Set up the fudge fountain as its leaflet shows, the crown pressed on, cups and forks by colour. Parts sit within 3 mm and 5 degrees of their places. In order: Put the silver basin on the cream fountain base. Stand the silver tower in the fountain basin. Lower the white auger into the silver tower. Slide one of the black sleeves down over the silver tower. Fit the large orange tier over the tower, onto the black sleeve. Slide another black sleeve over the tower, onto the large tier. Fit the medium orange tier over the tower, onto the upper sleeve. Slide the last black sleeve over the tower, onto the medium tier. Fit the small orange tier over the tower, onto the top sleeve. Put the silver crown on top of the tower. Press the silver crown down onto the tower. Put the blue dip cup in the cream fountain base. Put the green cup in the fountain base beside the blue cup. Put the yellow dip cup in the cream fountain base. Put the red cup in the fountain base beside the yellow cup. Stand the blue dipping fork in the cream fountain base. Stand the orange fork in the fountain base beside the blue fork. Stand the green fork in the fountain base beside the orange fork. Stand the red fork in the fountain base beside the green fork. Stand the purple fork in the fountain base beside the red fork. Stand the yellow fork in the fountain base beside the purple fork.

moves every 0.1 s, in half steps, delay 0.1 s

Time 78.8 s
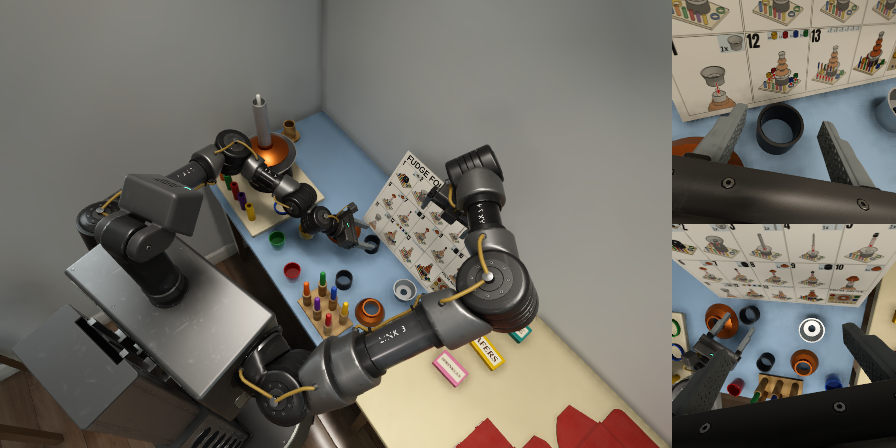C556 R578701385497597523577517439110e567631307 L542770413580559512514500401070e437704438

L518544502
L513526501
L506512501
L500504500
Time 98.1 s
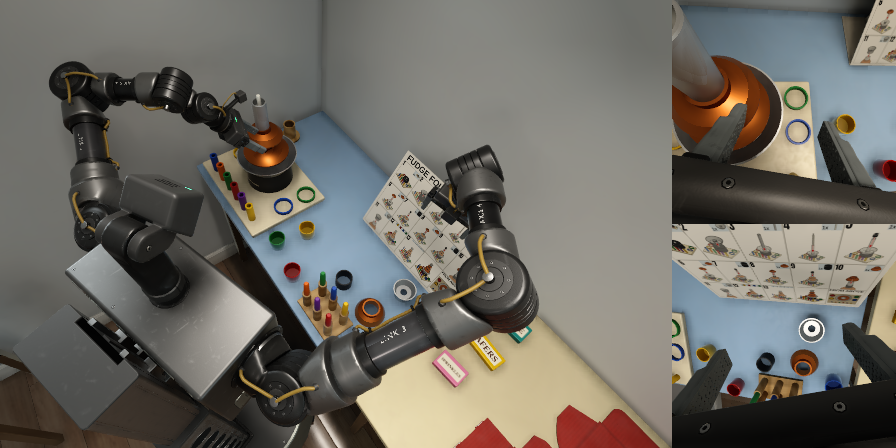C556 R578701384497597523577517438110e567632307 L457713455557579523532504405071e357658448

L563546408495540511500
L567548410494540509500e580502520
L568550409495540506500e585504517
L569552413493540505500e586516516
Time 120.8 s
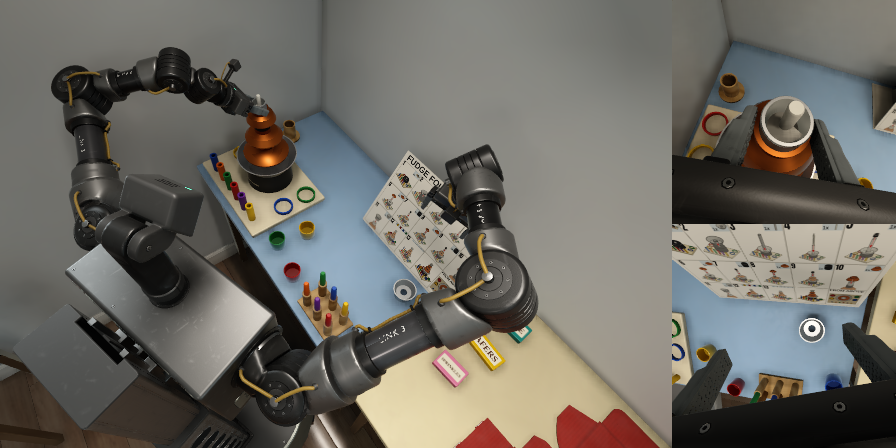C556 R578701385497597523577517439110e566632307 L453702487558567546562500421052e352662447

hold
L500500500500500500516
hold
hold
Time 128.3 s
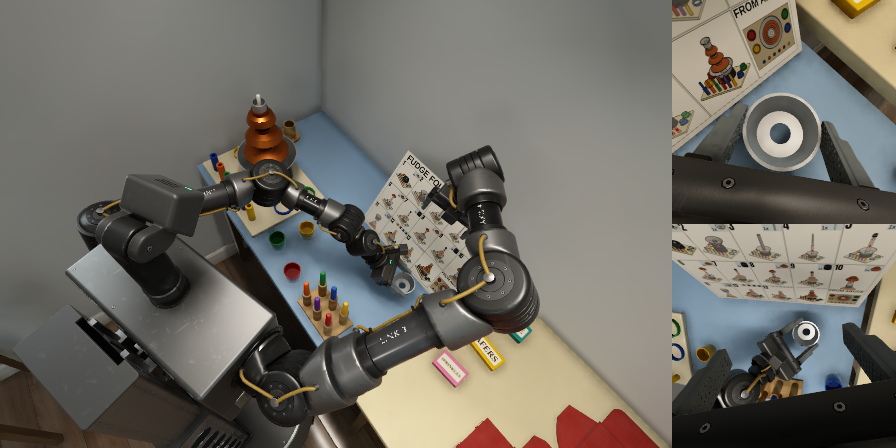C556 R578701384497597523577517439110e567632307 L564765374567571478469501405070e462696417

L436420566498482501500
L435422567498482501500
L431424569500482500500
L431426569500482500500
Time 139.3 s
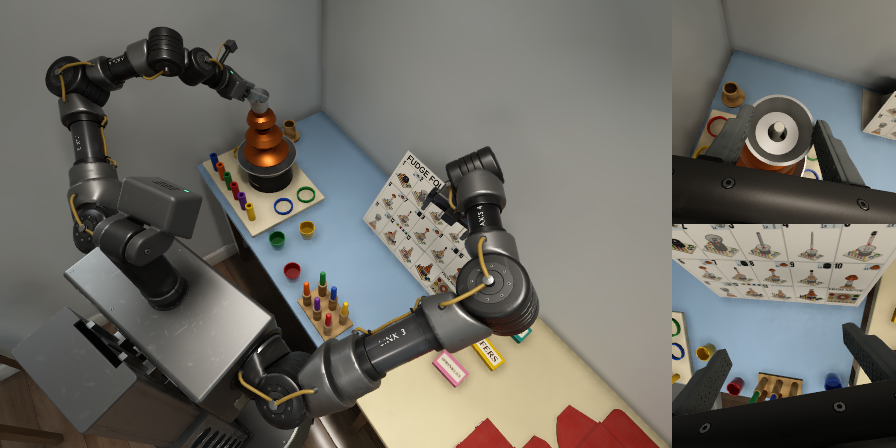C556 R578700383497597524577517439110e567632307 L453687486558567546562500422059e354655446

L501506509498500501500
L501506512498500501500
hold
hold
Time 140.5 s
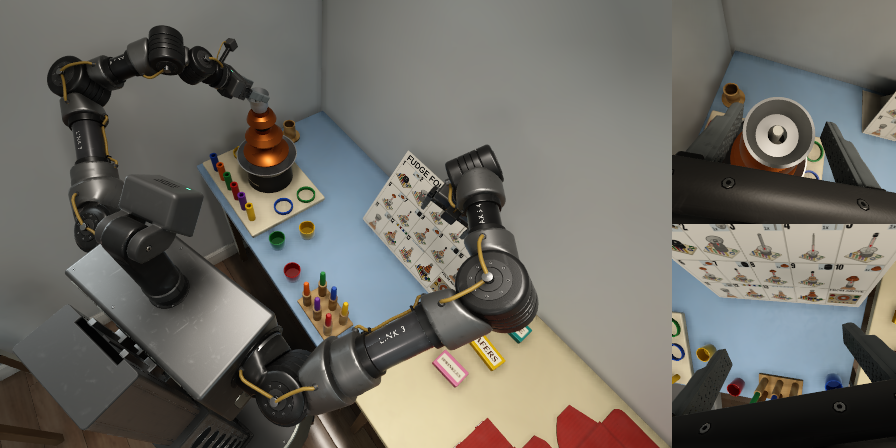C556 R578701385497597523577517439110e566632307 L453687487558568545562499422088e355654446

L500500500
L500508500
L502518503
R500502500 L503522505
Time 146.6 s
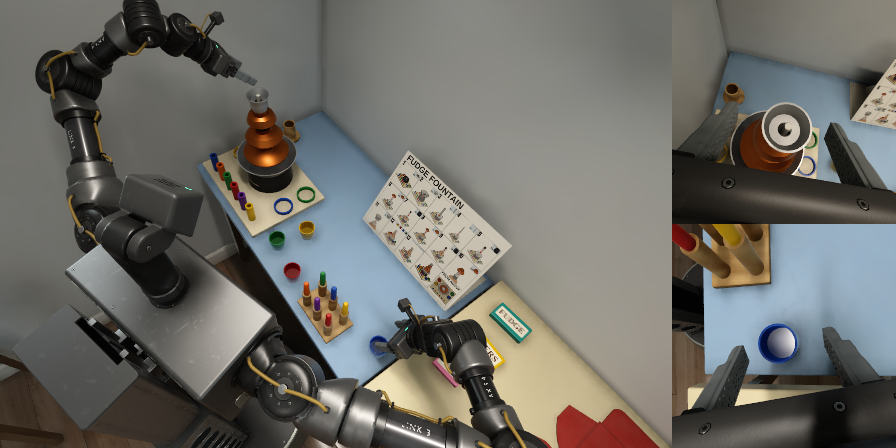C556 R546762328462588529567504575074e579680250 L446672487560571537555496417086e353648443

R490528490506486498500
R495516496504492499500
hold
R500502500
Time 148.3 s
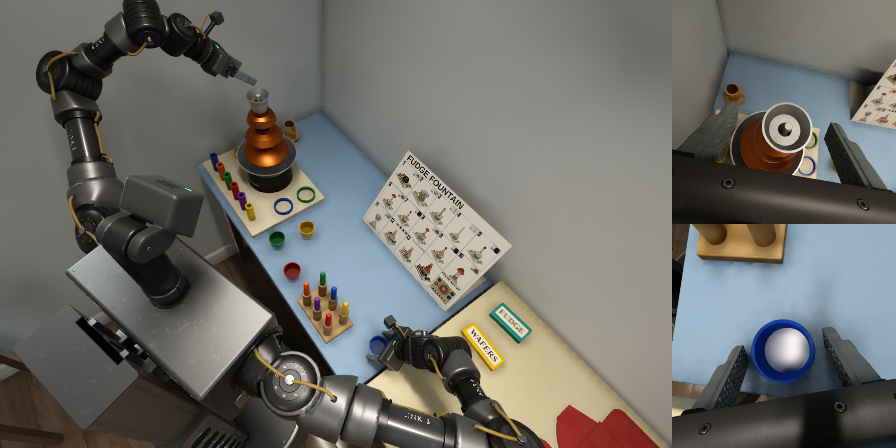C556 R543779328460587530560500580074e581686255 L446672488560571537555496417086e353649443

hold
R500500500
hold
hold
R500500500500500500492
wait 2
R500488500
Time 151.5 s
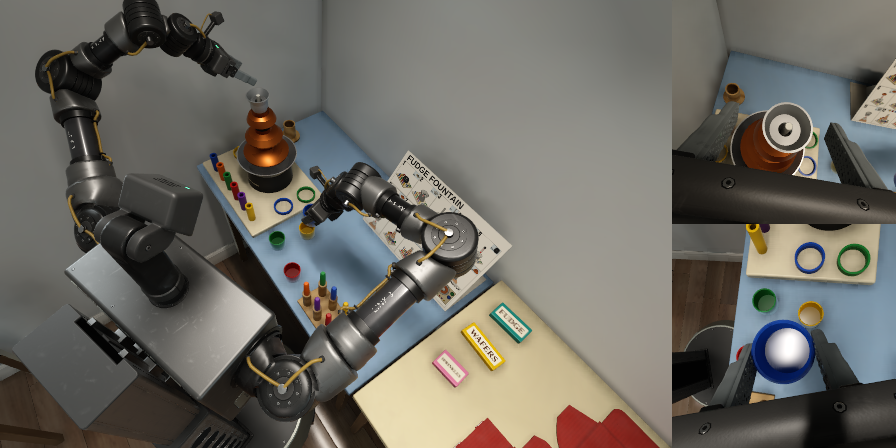C556 R490729411460587530560500580053e556656346 L446672488560571537555496417086e352648443

R443530593
R444538592
R447548588
R450560583
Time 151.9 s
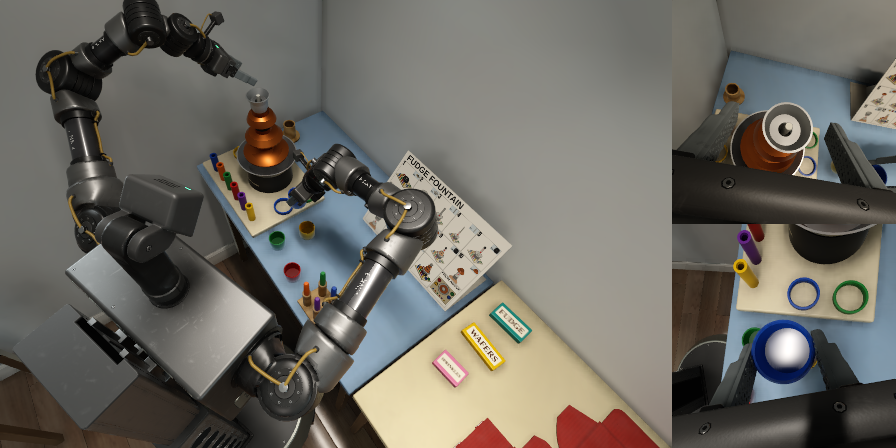C556 R478735430460587529560501580053e540662361 L446672488560571537555496417086e353648443

R454570578
R460582569
R467590557e427562538
R480592541
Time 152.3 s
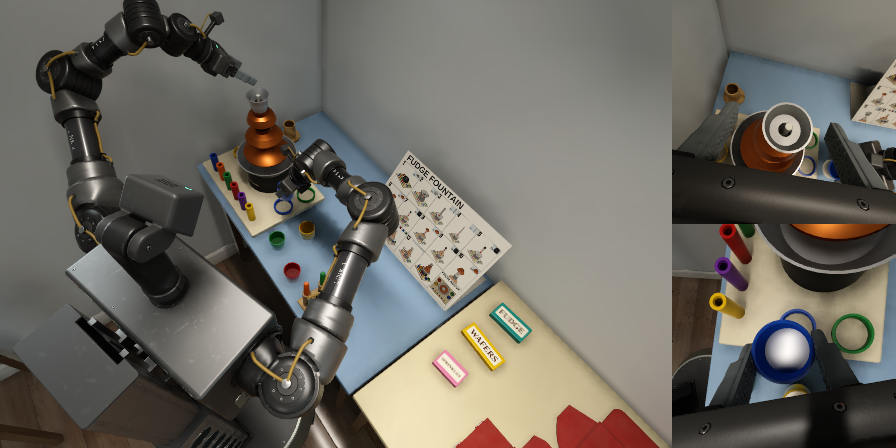C556 R468750445460587529560501580053e523674372 L446672488560571537555496417086e353648443

R488586525
R497572514
R502556506
R503536501
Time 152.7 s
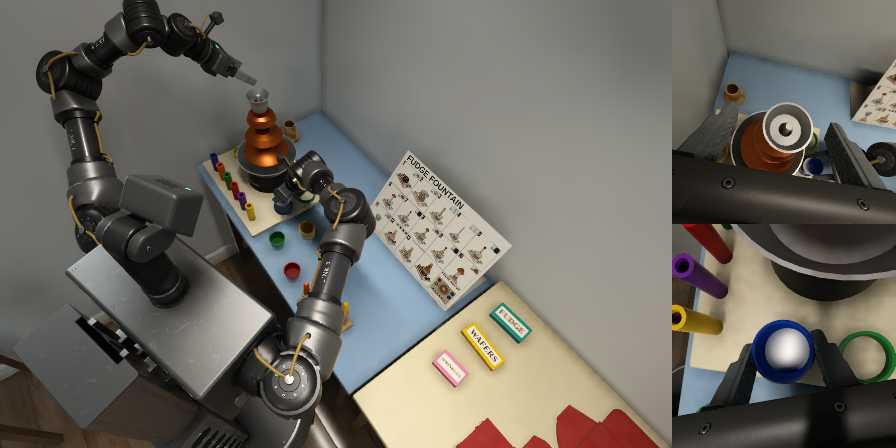C556 R466766450460586530560500580053e516685374 L446672488560571537555496417086e353649443

R502524499
hold
hold
R502500499
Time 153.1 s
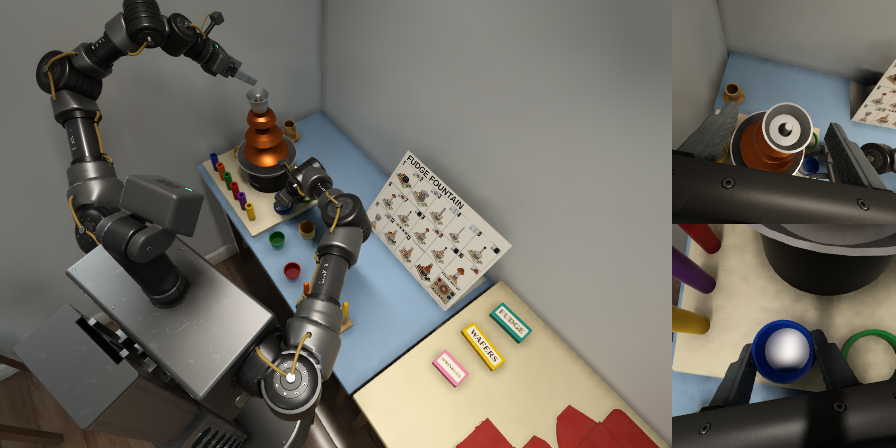C556 R466770450460587530560500580053e516688374 L446672488560571537555496417086e353649443

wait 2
R499502498
R496506498
R496512498
R499516498
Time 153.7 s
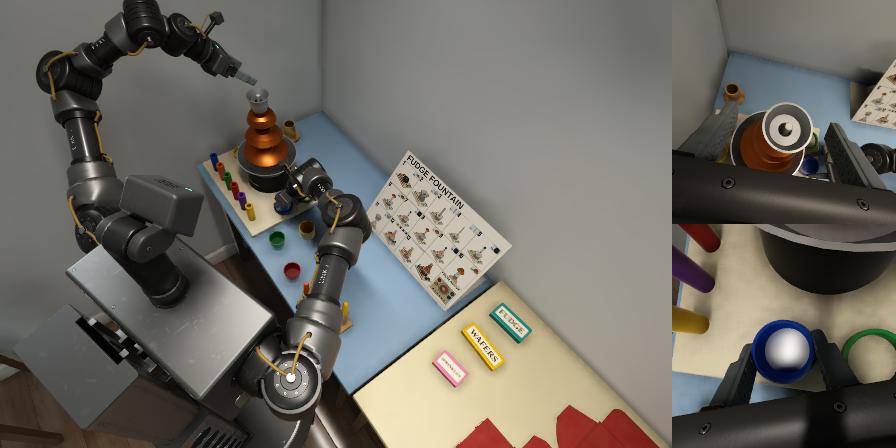C556 R465771450460587530560500580053e516689374 L446672488560571537555496417086e353649443

R499516498
R500512500
R500506500
R500502500
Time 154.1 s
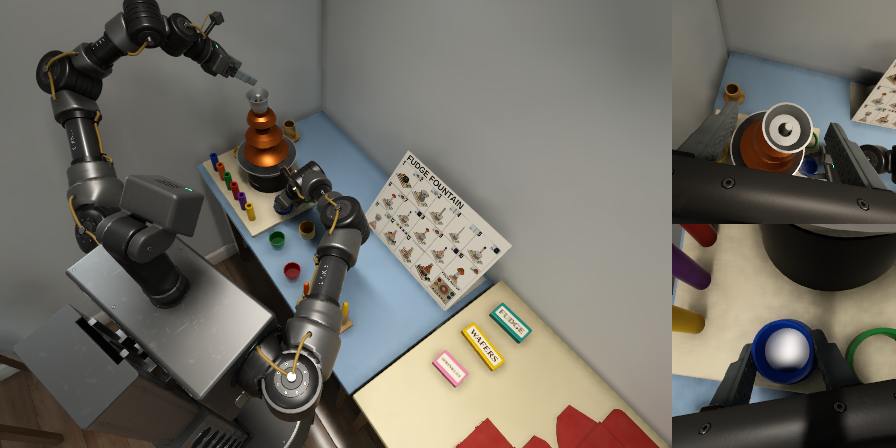C556 R465774450460587530560500580053e515690374 L446672488560571537555496417086e353649443

hold
hold
R500502500500500500515
hold
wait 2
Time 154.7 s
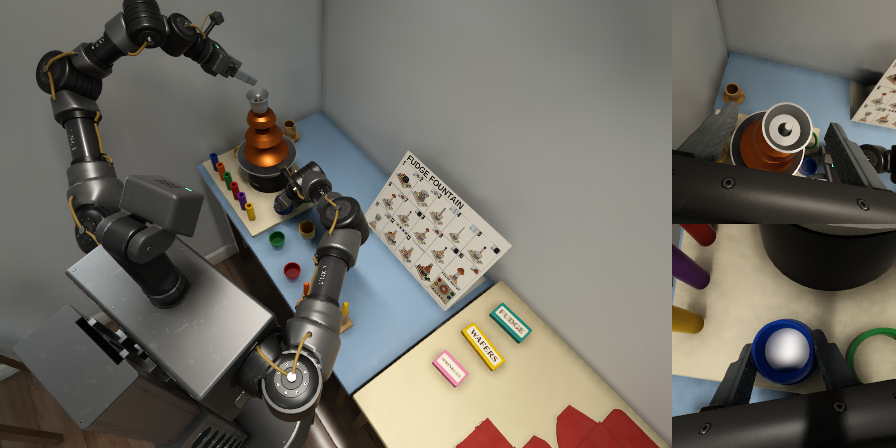C556 R465775450460587530560500580065e515691374 L446672487560571537555496417086e353649443

hold
hold
R501492497 L501496494500500500488
R503480498 L504492488498500501500e501482494
R508458494 L508500473495498503500e503472491
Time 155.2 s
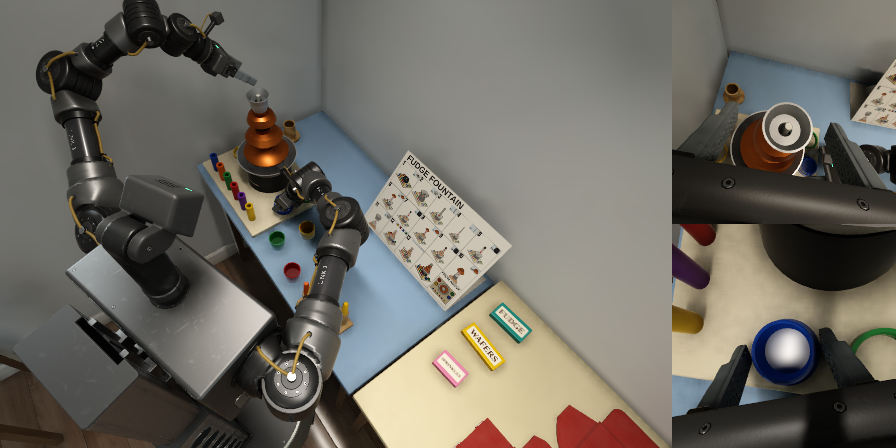C556 R465774450460587530560500580068e516689374 L446672487560571537556496417086e353647443

R513436491 L514520449491496508500e505468489
R528426481499500498500 L517546430489496512500e513476494
R550428468498500494500 L521562418486494515500e519482499
R570438457499500491500 L522574416483494514500e525478497
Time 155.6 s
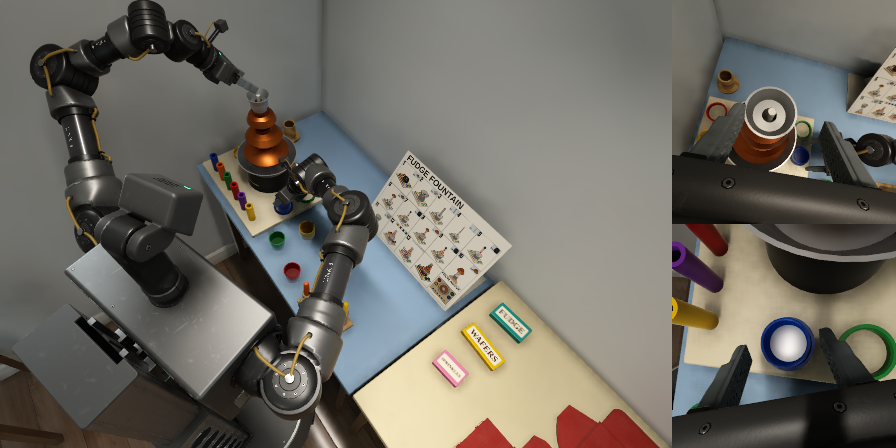C556 R469761447461587530560499580068e524679372 L449677476555576534558495419074e355642441

R582446450499500488500 L522580419483494514500e533480502
R591454445498500487500 L520584420484494516500e542486508
R593458441497500485500 L520586420484492516500
R594464440496500483500e559444452 L519586421484492516500
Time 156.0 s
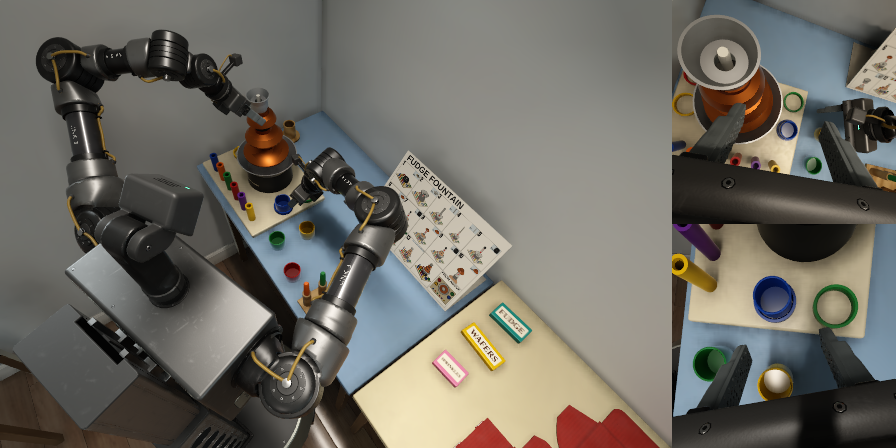C556 R486751437469590530560495580068e539667363 L453694460545585528563492422074e363639443

R592466439497498482500e556442447 L518586424486494515500
R591468435499498481500e553444444 L516588425487494516500
R589468431500498483500e551452443 L518588427485492517500
R586470428499500481500e549450437 L519590429485492517500
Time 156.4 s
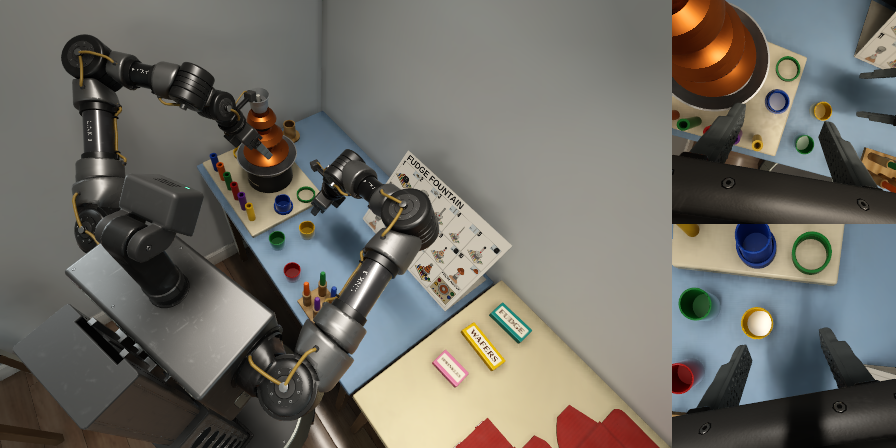C556 R505744424480594529559488580068e550656352 L457712445534592521568492427074e378640446

R584470425499498481500 L518590431486492515500
R579470421501498480500 L517592433486492515500
R574470417502498479500 L513594435487492516500
R571472412504498478500e536456426 L514596437488492518500e598542505
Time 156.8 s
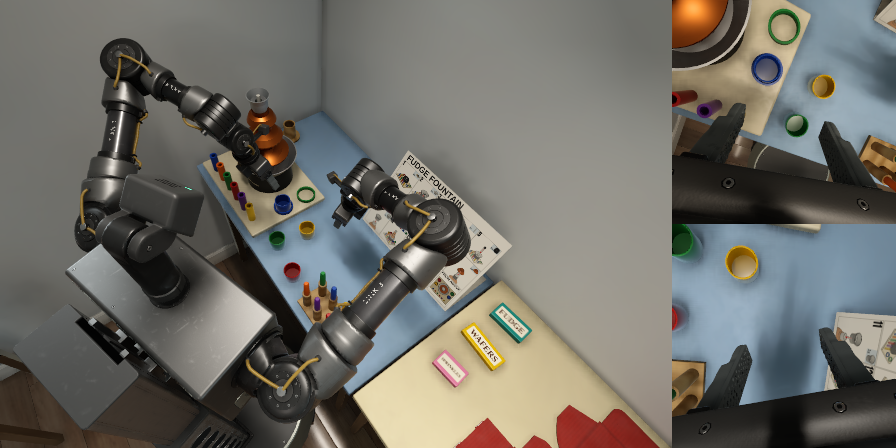C556 R521738409492595530556479580068e559647338 L460730431522597514573493432074e396646448

R567472410504496478500e531458425 L515596441487492516500e593548501
R556474415504496481500e526464429 L514598446487492516500
R542476427503496483500e522472436 L510600452487492516500
R528482446502496489500e515480451 L507594461490494514500
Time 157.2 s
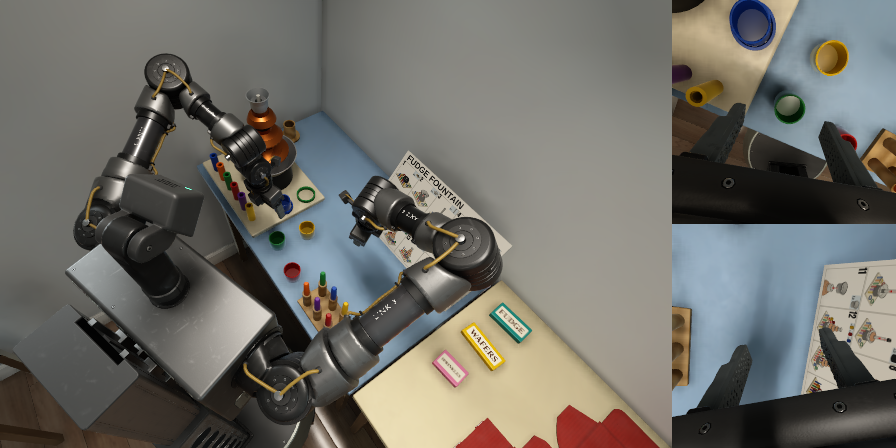C556 R534732391505594533550469581068e565640323 L463750419510599506577496436074e414658448

R518486466502498492500 L505582472492494513500
R511492480 L503562483494496509500
L502542492495496506500
L499522498
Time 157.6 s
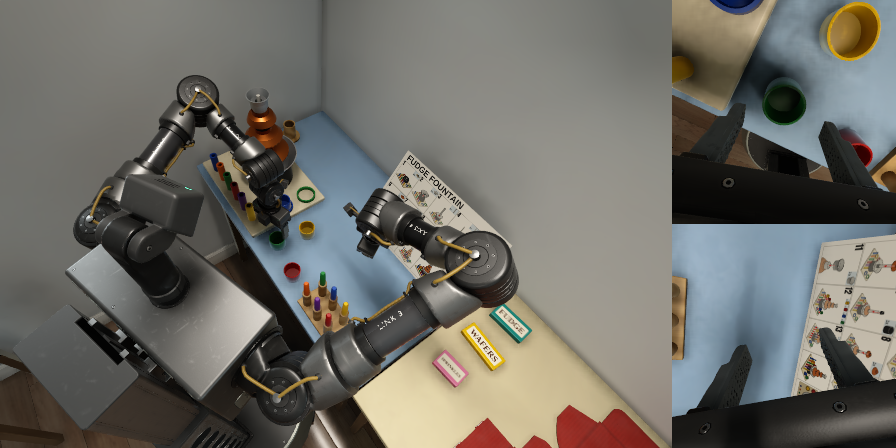C556 R538730385509593534547465581068e566638318 L464766414501600501580499440074e422668448

hold
L500502500
hold
hold
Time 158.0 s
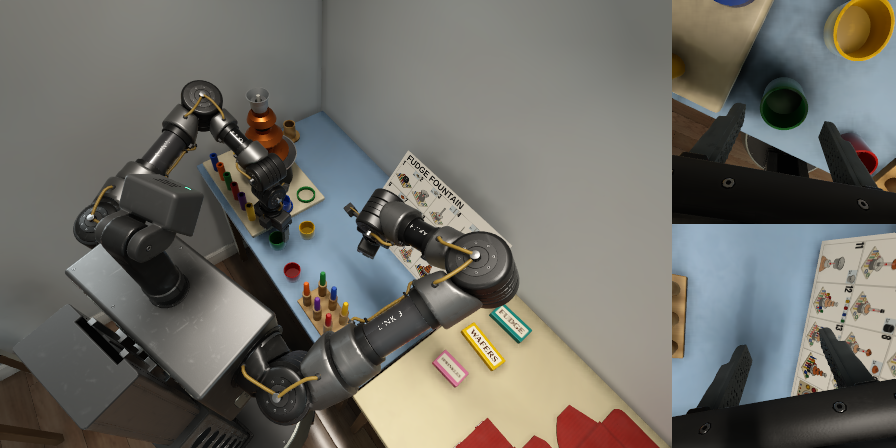C556 R537730385509594534547466581068e566638319 L464768414501600500580499440074e423669448

L500512500
L500528500
L500548500501500502500
L500554500
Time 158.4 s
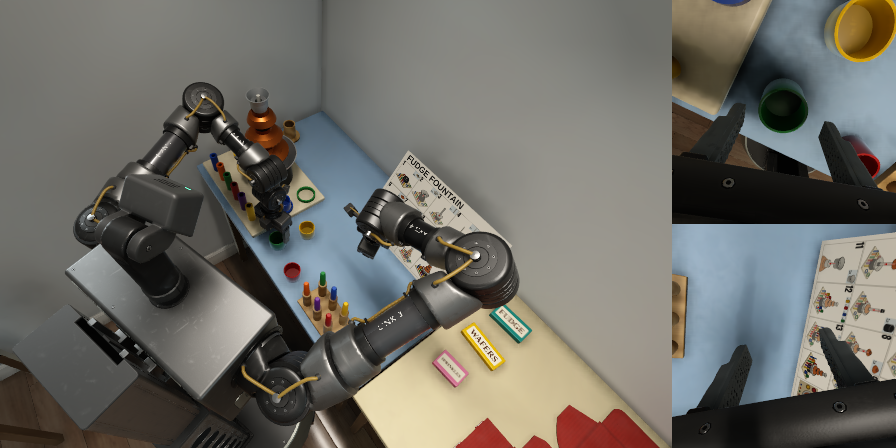C556 R537730385509594534547466581068e566638319 L464771414500600500580500440074e424674448

L500546500
L498530501
L500514500
hold
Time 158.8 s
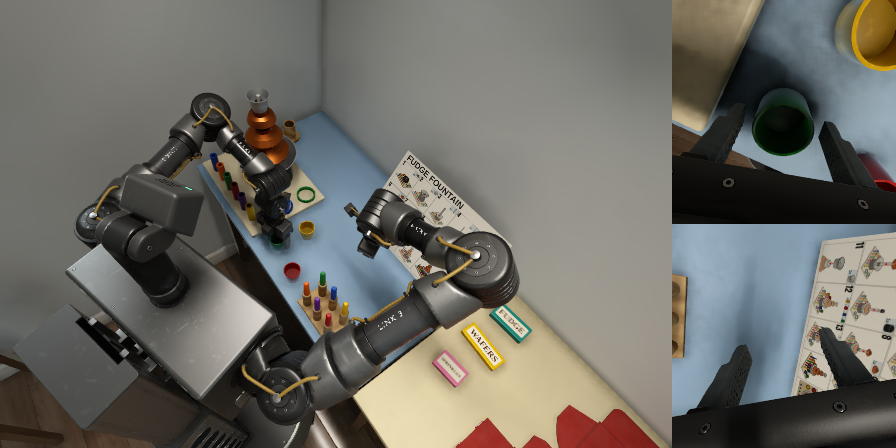C556 R537730385509594534547466581068e566638319 L464780414500600500580501440074e425679448

hold
L500500500500500500473
hold
hold
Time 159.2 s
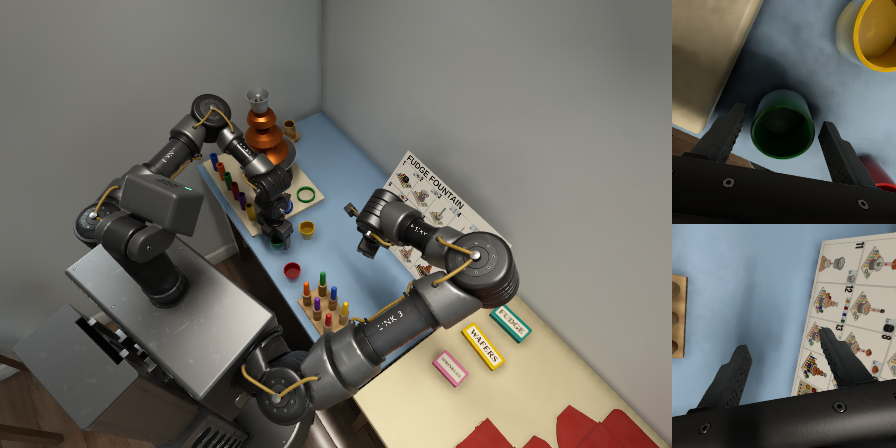C556 R537730385509594534547466581068e566638319 L465780414500600500580500440058e425680448

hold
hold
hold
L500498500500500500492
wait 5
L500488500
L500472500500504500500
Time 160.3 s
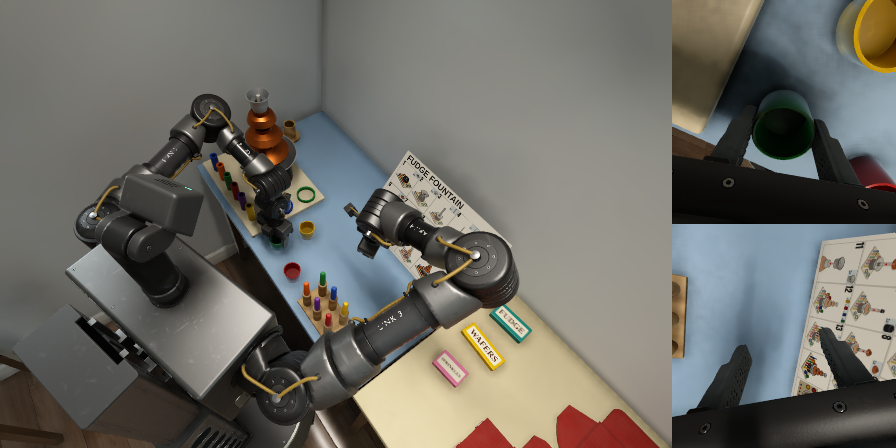C556 R537730385509594534547466581068e566638319 L465779414500600500580500440053e425679448

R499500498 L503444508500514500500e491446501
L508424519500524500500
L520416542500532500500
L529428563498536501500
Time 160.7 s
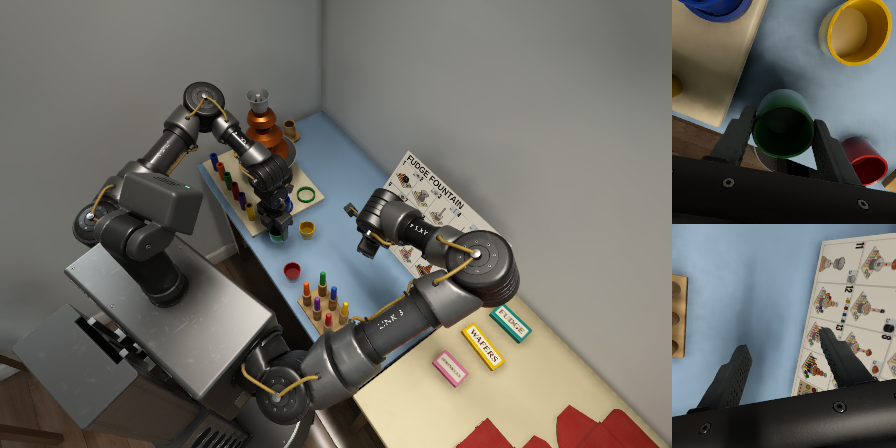C556 R537730385509594534547466581068e566638319 L466766418500600500570500429054e422667448

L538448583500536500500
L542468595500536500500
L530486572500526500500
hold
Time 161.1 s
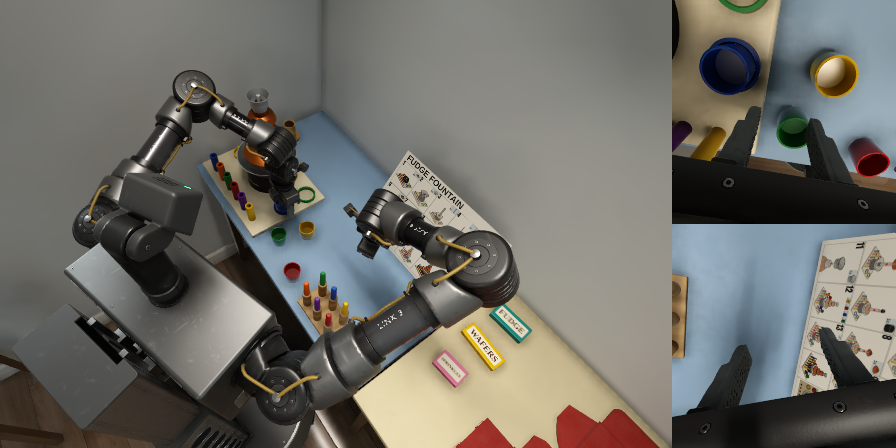C556 R537730385509594534547466581068e566638319 L474758435500600500552500415045e420662448

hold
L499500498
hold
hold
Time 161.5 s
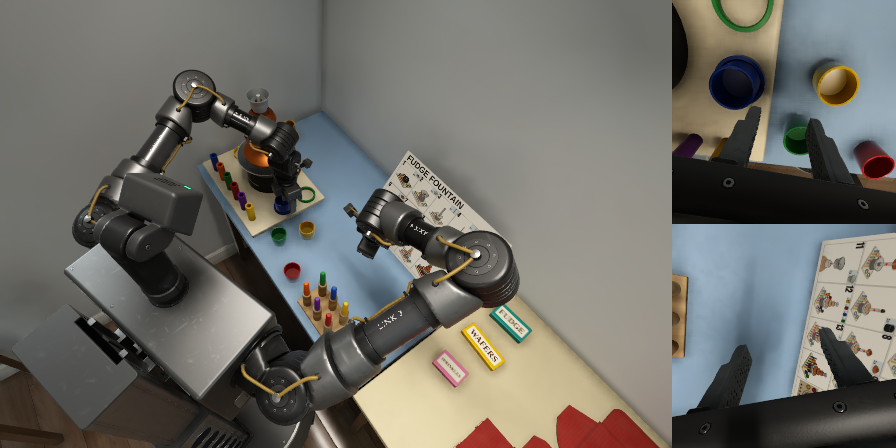C556 R537730385509594534547466581068e566638319 L474758436500600500551500414045e420662448

L499488498500504500529
L497474492500510500500
L488472476500516500500
L479482456500524500500
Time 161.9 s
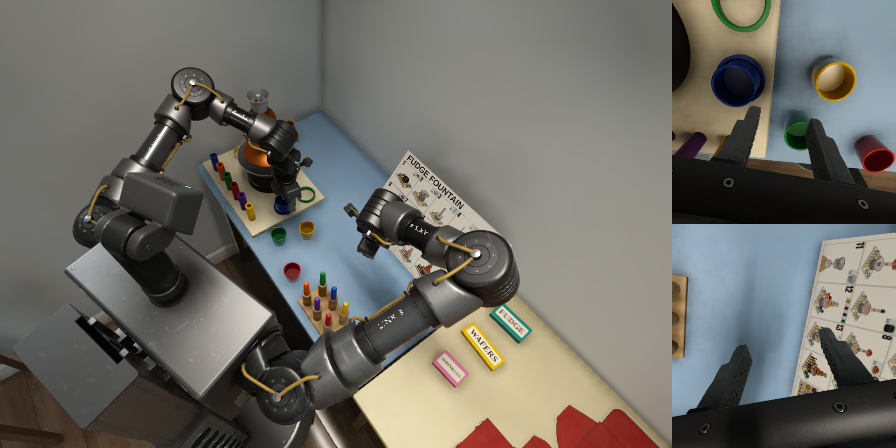C556 R537730385509594534547466581068e566638319 L473754434500600500546500411061e419659447

L470512438500530500500
L465540432500534500500
L471560440500534500500
L480560458500530500500
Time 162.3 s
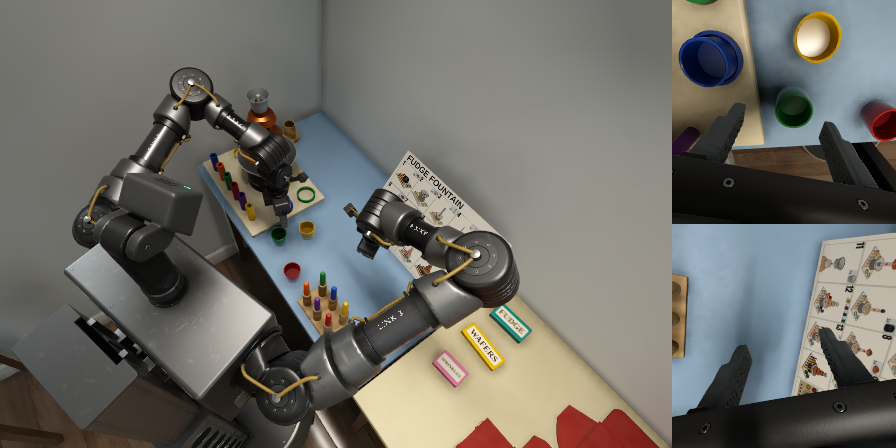C556 R537730385509594534547466581068e566638319 L467760421500600501525500403074e420662448

L490546478498520501500
L493532490498512501500
L498516497500506500500
hold
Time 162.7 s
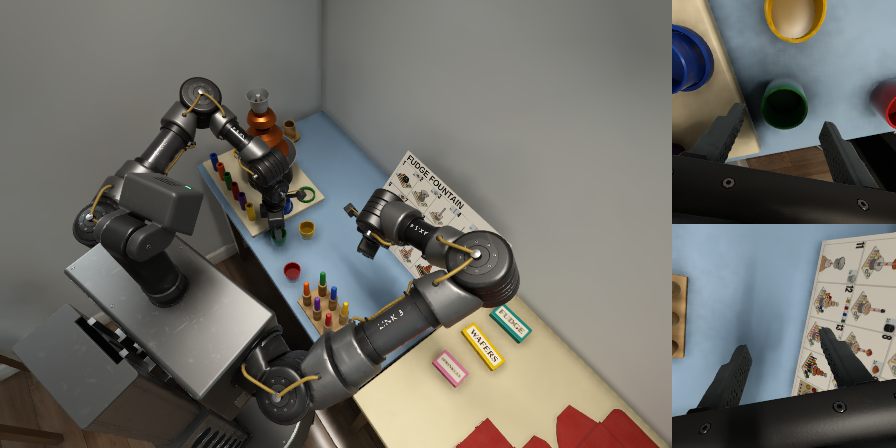C556 R537730385509594534547466581068e566638319 L465768418500600500515500401074e422668448

hold
hold
L500512500
L500528500e506516501
L500548500e508532502
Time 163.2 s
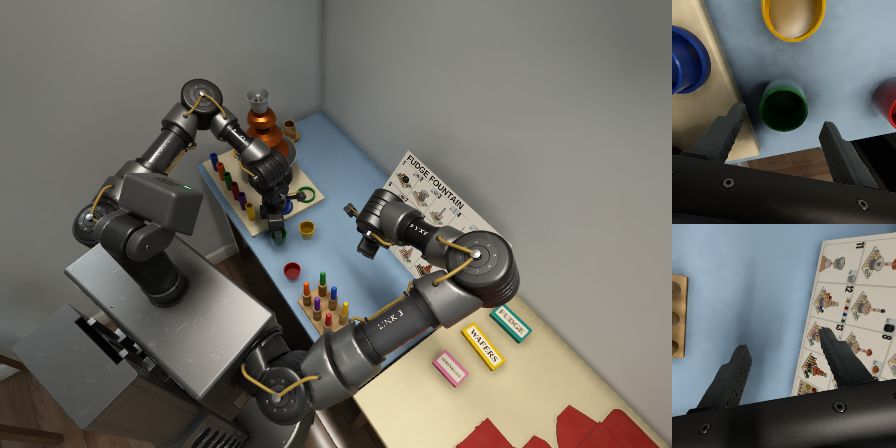C556 R537730385509594534547466581068e566638319 L465770418500600500514500401074e423669448

L500554500e508540502
L500548500e506538501
L500530500e503524501
L498514501e499510503
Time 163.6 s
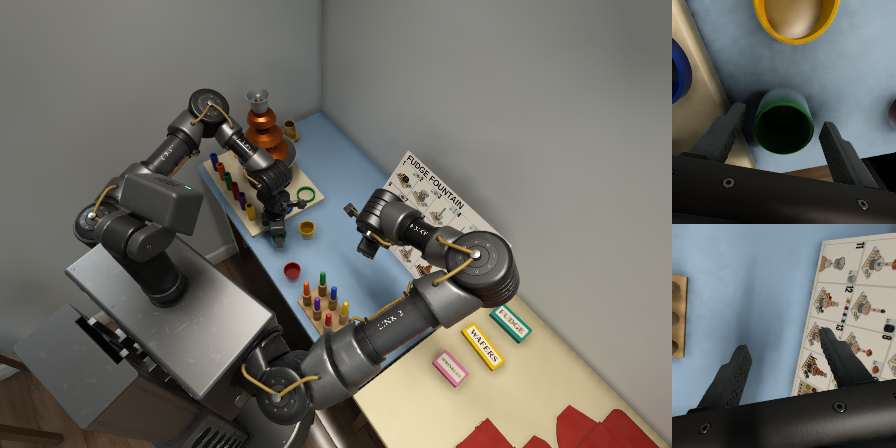C556 R537730385509594534547466581068e566638318 L466779418500600500514500401074e424677448

Le500500500
hold
L499502498499500498472
hold
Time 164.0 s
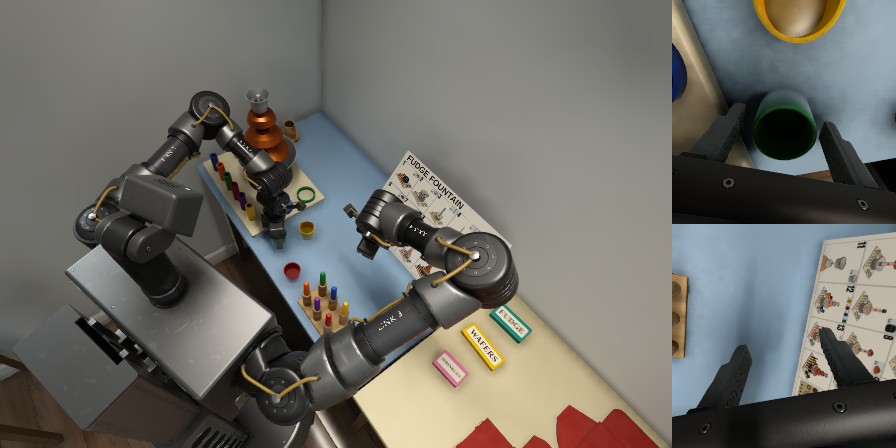C556 R537730385509594534547466581068e566638318 L465780418500600500514500401073e424677448

L500498500500500500500
hold
hold
hold
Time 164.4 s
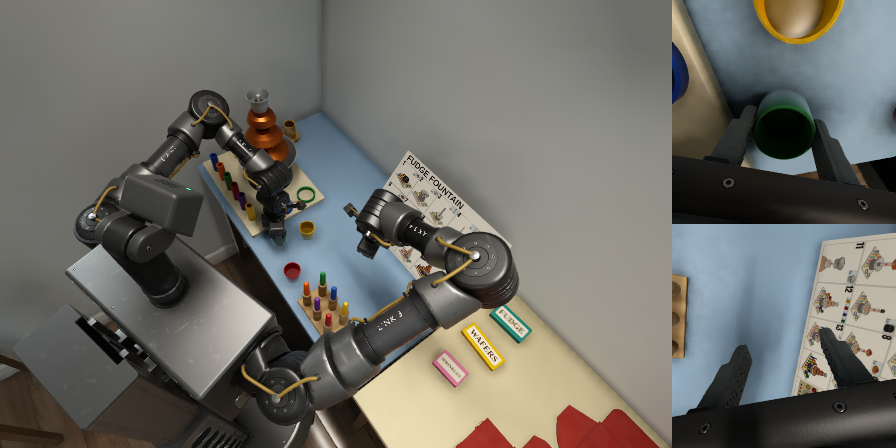C556 R537730385509594534547466581068e566638318 L466780418500600500514500401053e424677448

L500500500500500500492
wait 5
L500488500
L500472500
L502446506
L506428515
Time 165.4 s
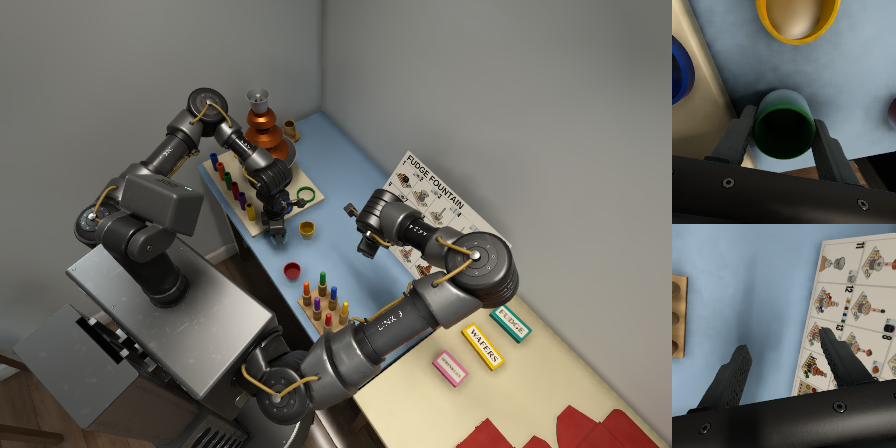C556 R537730385509594534547466581068e566638318 L466775419500600500514500401053e423673448

L517420535
L527424557
L536444577
L541462591e501472494
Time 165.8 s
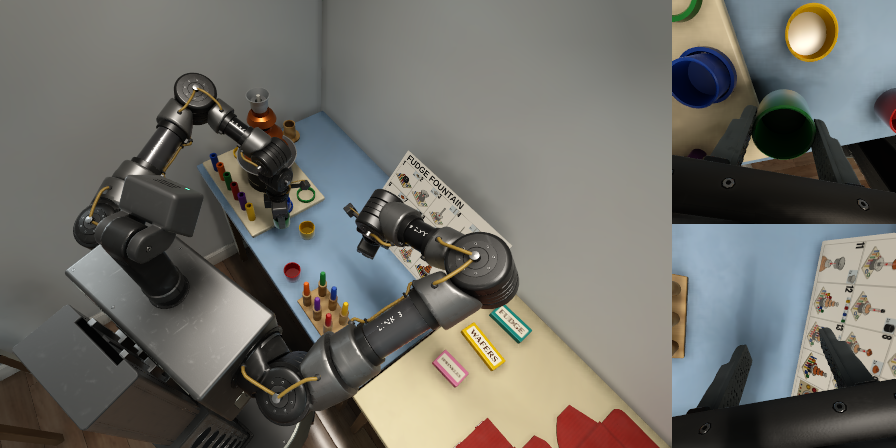C556 R537730385509594534547466581068e566638318 L471760429500600500514500401053e420662448

L543484594e513488494
L546498597e524506493
L544516596e535522491
L542526592e544528486
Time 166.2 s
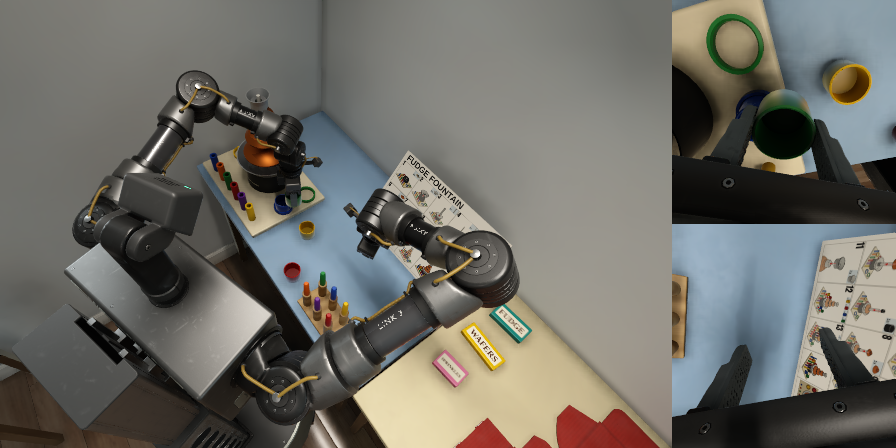C556 R537730385509594534547466581068e566638319 L480759449500600499514499401053e424662446

L536536580
L530538564
L520540542
L510536522
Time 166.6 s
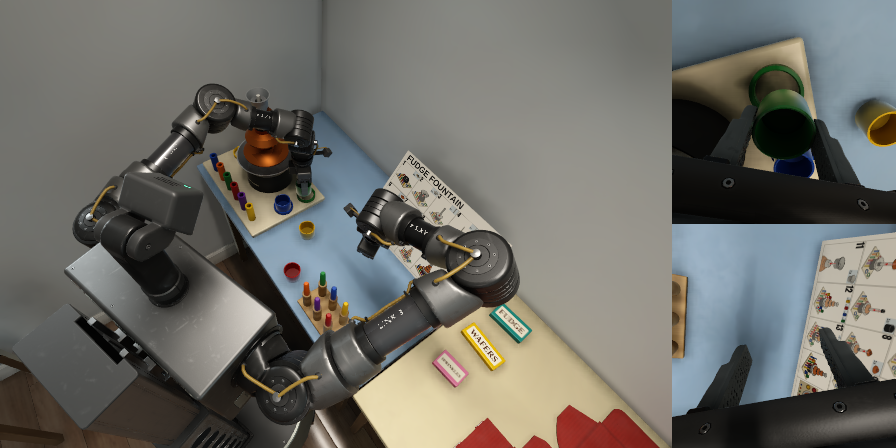C556 R537730385509594534547466581068e566638319 L486766462500600499514499401053e432670443

L503528508
L501520502
L500510500
hold
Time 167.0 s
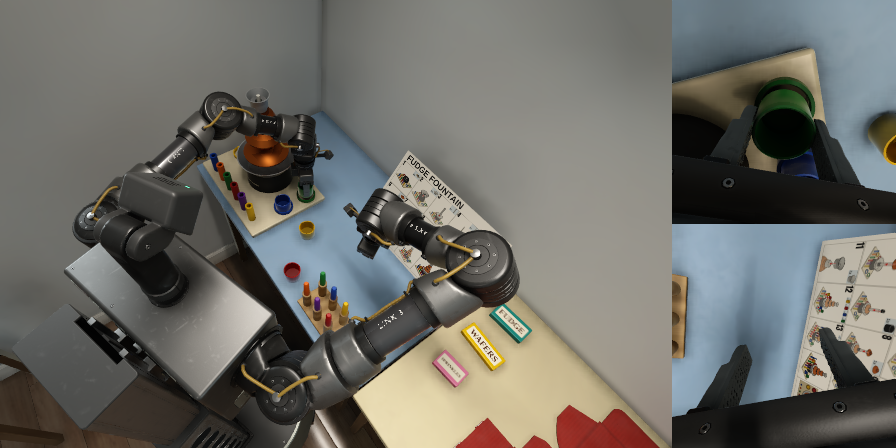C556 R537730385509594534547466581068e566638319 L486770463500600500514500401053e434673443

hold
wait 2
L500504500
L502510499
L501514497
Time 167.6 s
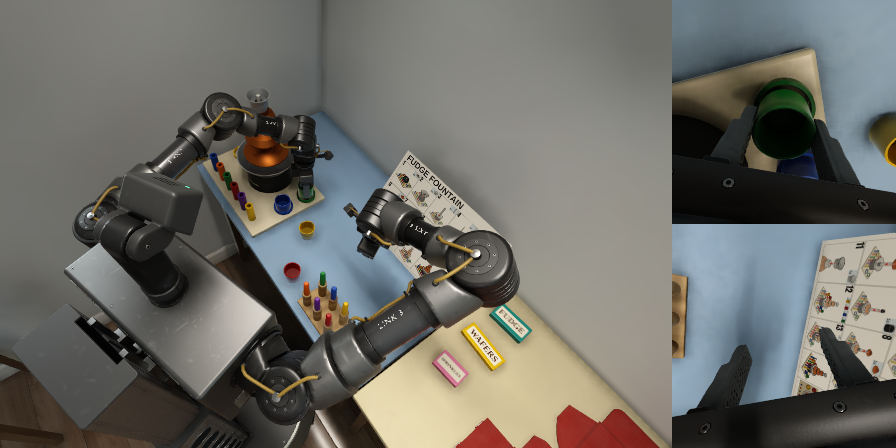C556 R537730385509594534547466581068e566638319 L486771463500600500514500401053e434674443

L501516497
L500514500
L500512500
L500506500
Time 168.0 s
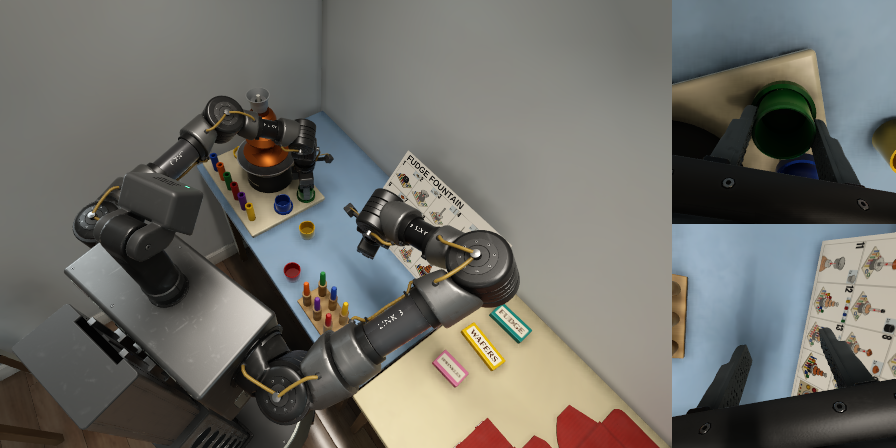C556 R537730385509594534547466581068e566638319 L486774463500600500514500401053e435676443

hold
hold
L500500500500500500515
hold
hold
